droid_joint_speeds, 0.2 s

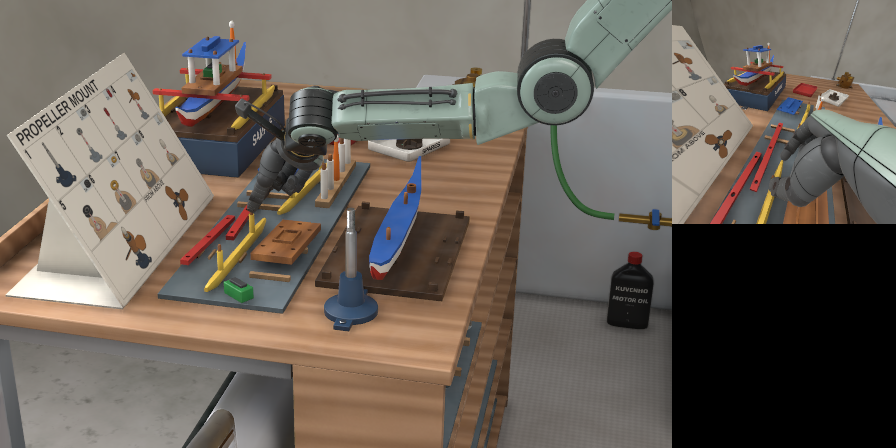R joints -16 31 54 -44 -68 119, 785 61 86, 50 8 -86, 15 -99 -1, 18, tips 19 30 149, 20 82 150, 8 53 89, -13 48 80. Torso joints 776. Base. Camera -31 1499 804, 39 -82 -42, -91 -42 -1

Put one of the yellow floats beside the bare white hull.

[-0.03, 0.11, -0.38, -0.11, 0.17, 0.16, 0.89, 0.000, 0.010, 0.000, 0.001, -0.011, 0.000, 0.000, 0.000, 0.000, 0.000, 0.000, 0.000, 0.000, 0.000, 0.000, 0.00]
